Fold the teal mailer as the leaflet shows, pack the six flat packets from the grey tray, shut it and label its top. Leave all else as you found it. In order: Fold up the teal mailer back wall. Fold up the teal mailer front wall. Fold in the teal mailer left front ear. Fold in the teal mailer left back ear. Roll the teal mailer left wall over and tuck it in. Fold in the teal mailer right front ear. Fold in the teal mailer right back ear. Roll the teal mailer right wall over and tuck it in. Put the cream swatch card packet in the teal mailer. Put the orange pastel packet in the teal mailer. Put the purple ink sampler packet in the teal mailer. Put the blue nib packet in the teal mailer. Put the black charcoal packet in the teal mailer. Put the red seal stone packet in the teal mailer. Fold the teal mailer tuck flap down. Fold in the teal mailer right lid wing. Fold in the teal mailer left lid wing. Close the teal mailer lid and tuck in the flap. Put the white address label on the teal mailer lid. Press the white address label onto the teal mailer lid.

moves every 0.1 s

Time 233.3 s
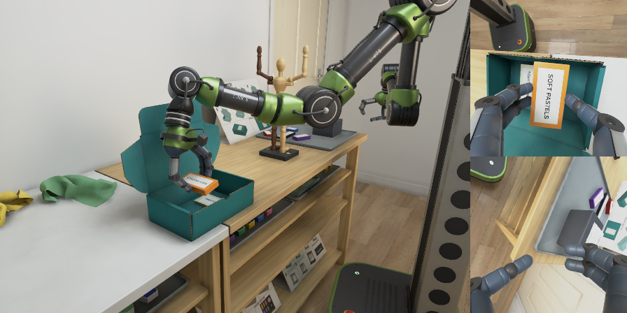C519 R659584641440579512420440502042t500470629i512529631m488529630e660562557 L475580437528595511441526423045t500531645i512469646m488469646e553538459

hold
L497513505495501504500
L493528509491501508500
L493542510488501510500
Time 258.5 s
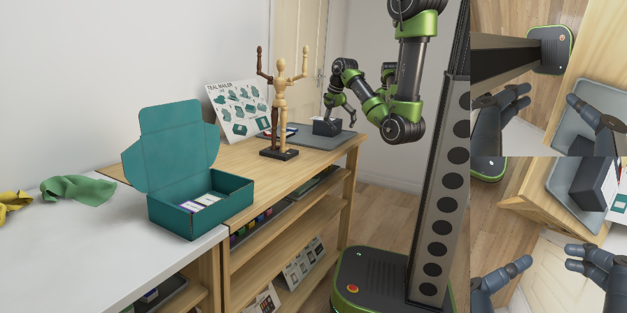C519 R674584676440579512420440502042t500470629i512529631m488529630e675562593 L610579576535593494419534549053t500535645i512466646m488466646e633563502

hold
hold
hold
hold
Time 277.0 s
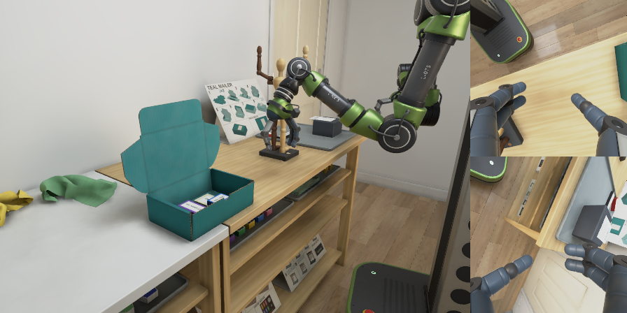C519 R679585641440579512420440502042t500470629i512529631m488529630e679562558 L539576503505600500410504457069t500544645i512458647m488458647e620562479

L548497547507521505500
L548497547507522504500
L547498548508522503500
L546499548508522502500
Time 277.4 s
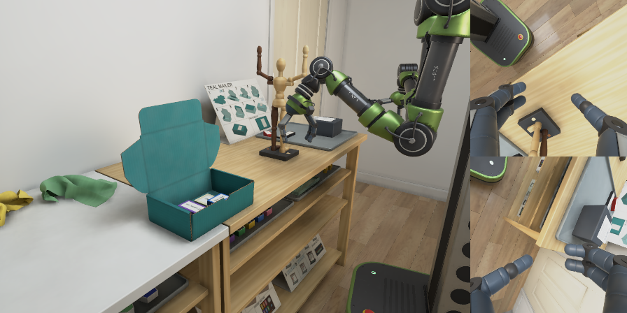C519 R679585642440579512420440502042t500470629i512529631m488529630e679562558 L555575520500600506402501481069t500544645i512458647m488458647e631563475

L545500549508522500500
L544501550508521499500
L543503551507521497500
L541506552506520496500
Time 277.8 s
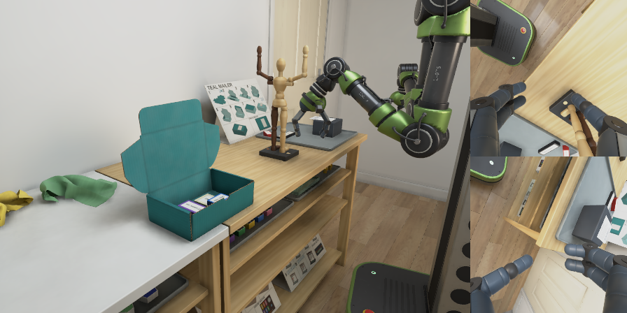C519 R679585641440579512420440502042t500470629i512529631m488529630e679562558 L569576537502599514400502506069t500544645i512458647m488458647e635563472

L539508553504519494500
L538510554503518493500
L536510555501517491500
L534511556499515491500
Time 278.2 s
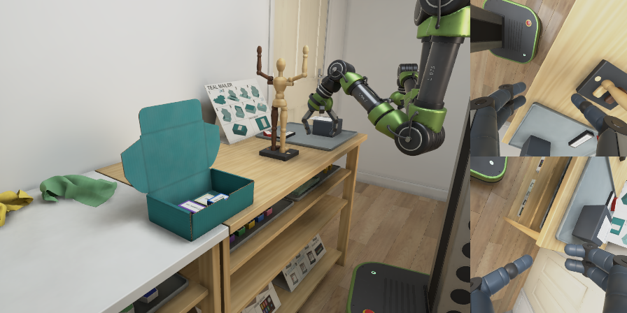C519 R679585642440579512420440502042t500470629i512529631m488529630e679562558 L583579555513598515404508527069t500544645i512458647m488458647e632563477

L532510558497514490500
L531509560495513489500
L530506560492511489500
L529500561490510489500
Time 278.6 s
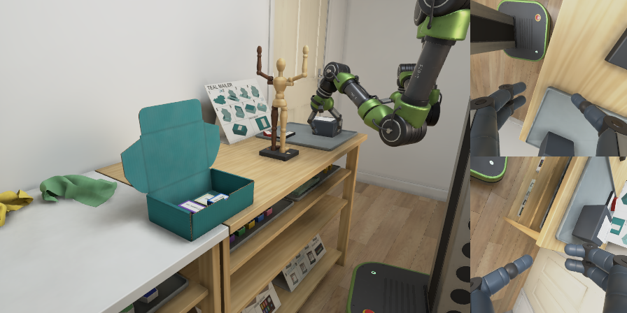C519 R679585642440579512420440502042t500470629i512529631m488529630e679562558 L593582575526596506411521541069t500544645i512458647m488458647e627560493

L527493561487509489500
L525484560485508489500
L523474557483506490500
L520470547484505492500
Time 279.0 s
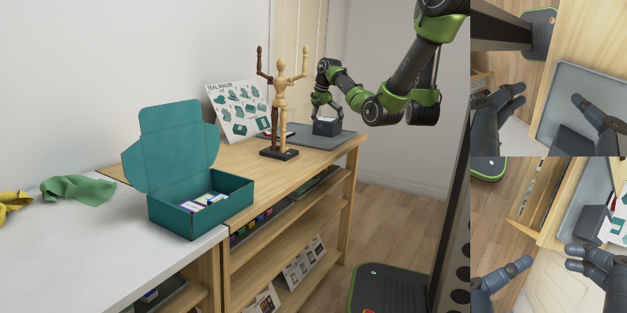C519 R679585642440579512420440502042t500470629i512529631m488529630e679562558 L602578595538592486419540544069t500544645i512458647m488458647e621550518

L513477528489503495500
hold
L502496501
hold
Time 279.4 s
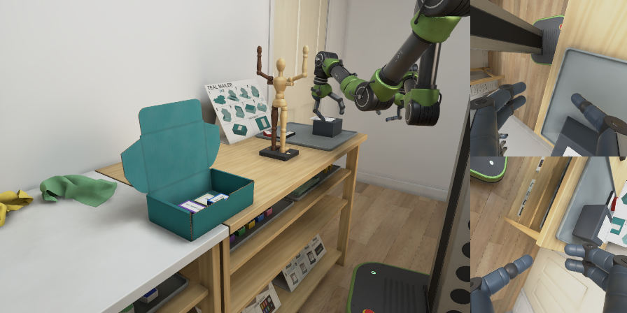C519 R679585642440579512420440502042t500470629i512529631m488529630e679562557 L606573602541588476422548541069t500544645i512458647m488458647e619542529

hold
hold
B505494500
B513483501
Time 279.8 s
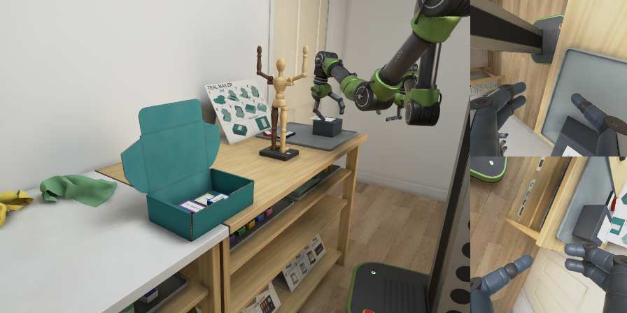C519 R679584642440579512420439502042t500470629i512529631m488529630e679562558 L606573603541588477422547542069t500544645i512458647m488458647e619542530

B522472502
B526467502
B525469501
B517478501
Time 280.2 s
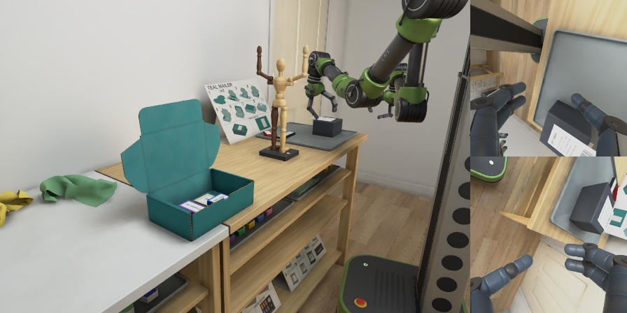C519 R674585659440579511420440502042t500470629i512529631m488529630e675562574 L601573620542588476422548541069t500544645i512458647m488458647e615541546

hold
hold
hold
hold
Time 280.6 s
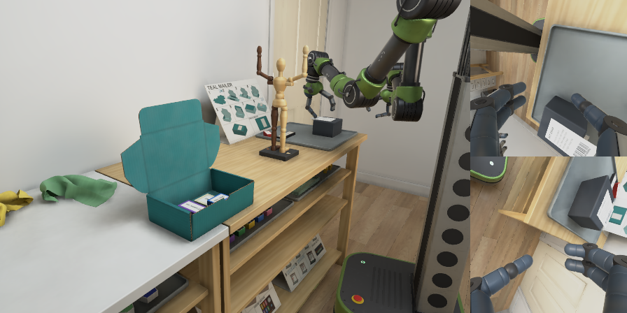C519 R674584660440579512420439501042t500470629i512529631m488529630e674562576 L601572620541588477422547541069t500544645i512458647m488458647e615542547

hold
hold
hold
hold
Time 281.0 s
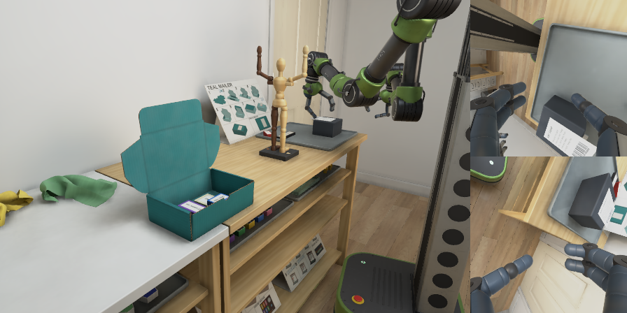C519 R673585662440579511420440502042t500470629i512529631m488529630e674562577 L600573622542588476422548541069t500544645i512458647m488458647e615541548

hold
hold
hold
hold
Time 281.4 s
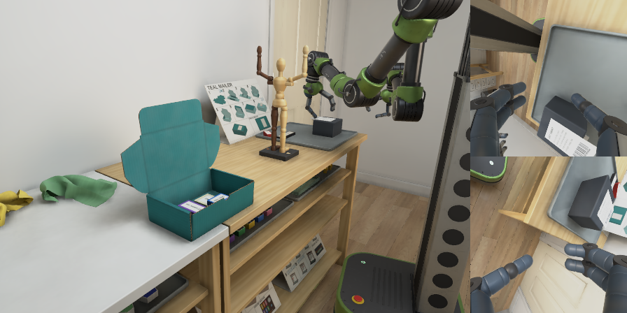C519 R673584661440579512420439501042t500470629i512529631m488529630e674562577 L601573621541588477422547541069t500544645i512458647m488458647e615542548

hold
L481503506500502500500t500495500i500505500m500505500
L462506513500504501500
L447509519501506503500t500495500i500505500m500505500
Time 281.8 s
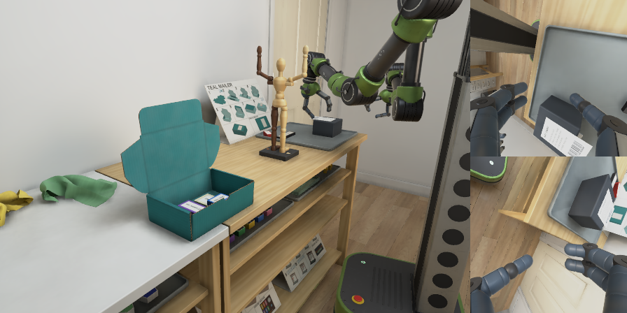C519 R673585661440579512420439501042t500470629i512529631m488529630e674562577 L595574623541588476423548542063t500540645i512461647m488461647e612539550

L443510522502508505500t500495500i500505500m500505500
L443511524504509508500t500499500i500501500m500501500
L444510525506509510500t500494499i500504499m500504499
L445508525508508510500t500498500i500503500m500503500
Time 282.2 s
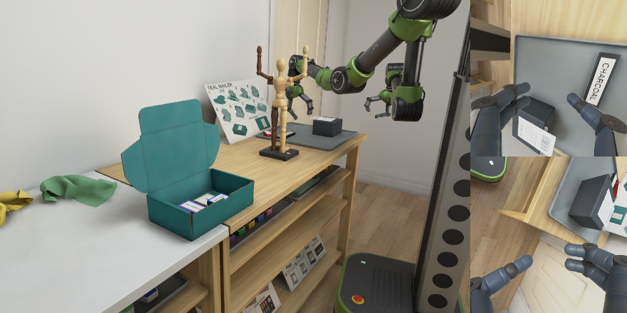C519 R673585661440579512420440501042t500470629i512529631m488529630e674562577 L576578632533591475425541551055t500536645i512464647m488464646e604529557

L448506524509506508500t500494499i500505499m500505499
L462504517507503505500t500500501i500500501m500500501
L480502509505501503500i500499500m500500501
L493500502i500499500
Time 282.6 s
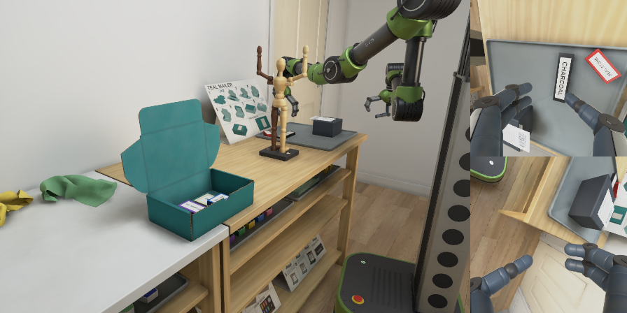C519 R673585661440579512420440501042t500470629i512529631m488529630e674562577 L562580638526594480425533557050t500533645i512467647m488467646e598521561

Lt500501500
hold
hold
Lm500500499
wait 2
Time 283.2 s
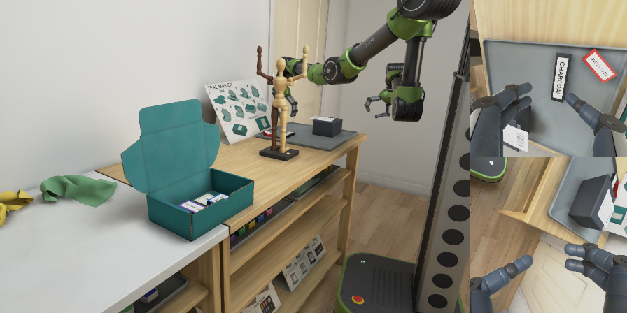C519 R673585661440579512420440501042t500470629i512529631m488529630e674562577 L561580639525595481425531558051t500535646i512467646m488467647e598522561

hold
L501513498504501505500
L502528497508501511500
L503540497511500515500
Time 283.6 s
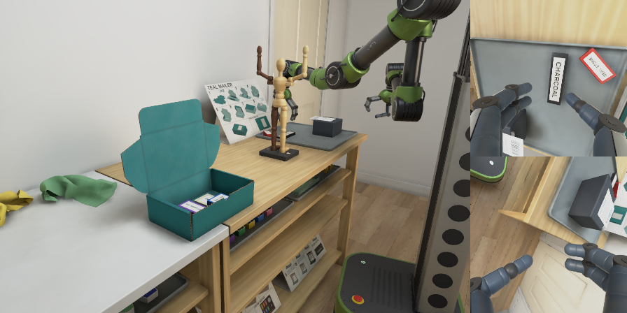C519 R673585661440579512420440501042t500470629i512529631m488529630e674562577 L561584639520597484424525559051t500535646i512467646m488467646e600526558

L503542497512500515500
L503539498510500513500
L502535498508500509500
L501528498
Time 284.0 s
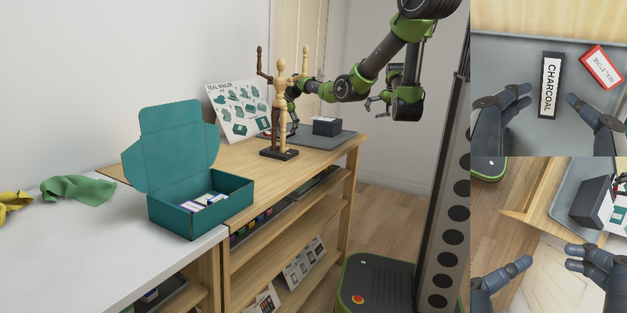C519 R673585661440579512420439501042t500470629i512529631m488529630e674562577 L561599639504600497421505561051t500535646i512467646m488467646e606537550

L501522498
L501512499
hold
hold
hold
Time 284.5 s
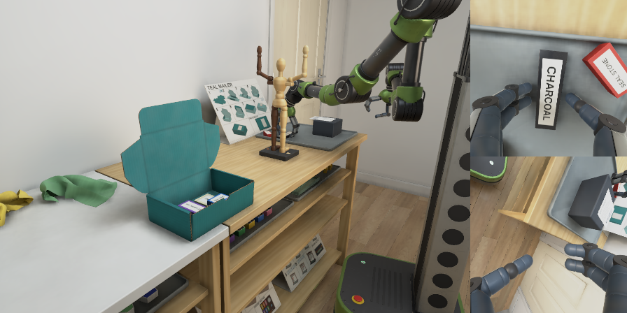C519 R673585661440579512420440501042t500470629i512529631m488529630e674562577 L562603639503600498421504561051t500535645i512467646m488467646e607538549

L500500499t500496500i500504500m500504500
Lt500488500i500512500m500511500
Lt500488500m500511500
L501500498t500498500i500501500m500501500
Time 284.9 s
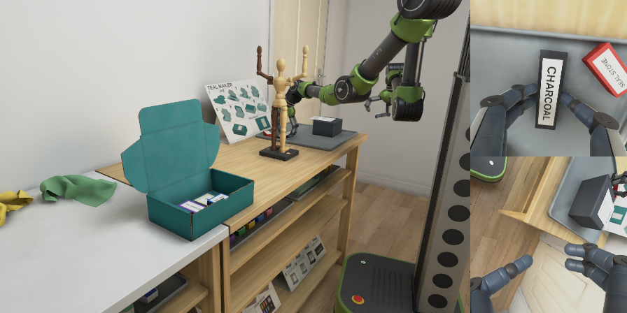C519 R673585661440579512420440501042t500470629i512529631m488529630e674562577 L561603639503600498421503561035t500526646i512475646m488475646e607538550

Lt500495498i500503499m500503499
Lt500490497i500508498m500508498
Lt500483495i500513497m500513497
hold
L500497499i500512497m500512497
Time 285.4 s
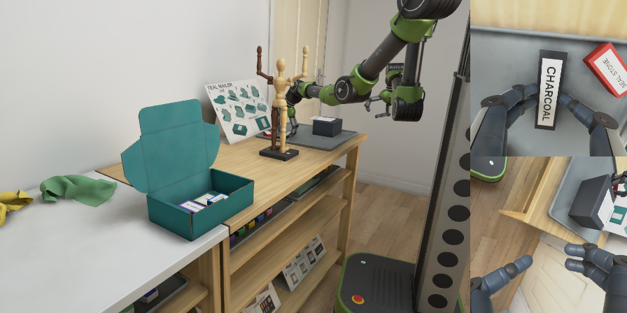C519 R673585661440579512420440501042t500470629i512529631m488529630e674562577 L562603639503600498421504561031t500524645i512476646m488476646e607538549

L500485499499500500500
L500471499498500498500
L500457500495500494500
L499450500492500489500
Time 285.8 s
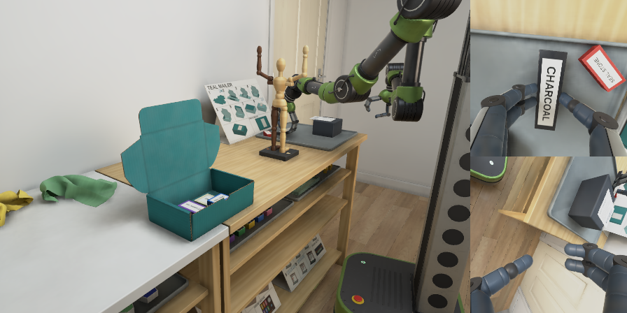C519 R673585661440579512420439501042t500470629i512529631m488529630e674562577 L562596638505600496421507561031t500524645i512476646m488476646e606537550

L498447500489500485500
L498449500488500484500
L499462499491501489500
L500479499495501494500
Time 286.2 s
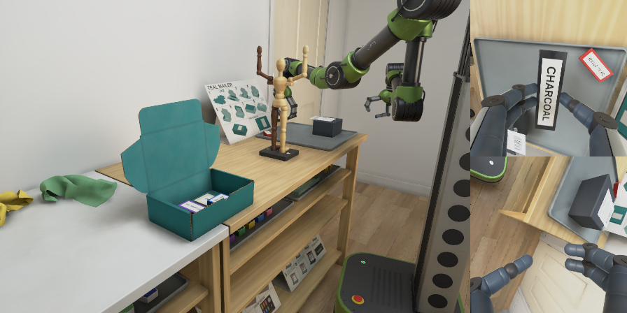C519 R673585661440579512420440501042t500470629i512529631m488529630e674562577 L561581639520597485423525559030t500524645i512476646m488476646e600525559

hold
hold
hold
hold
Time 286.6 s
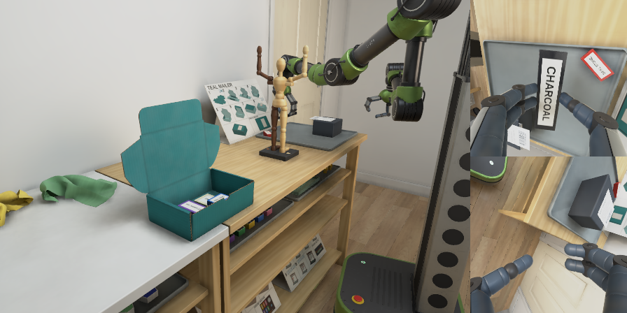C519 R673585661440579512420439501042t500470629i512529631m488529630e674562577 L561578639523596482425529559030t500524645i512476646m488476646e599523560

B497504500
B489513500
B480525500
B474532500
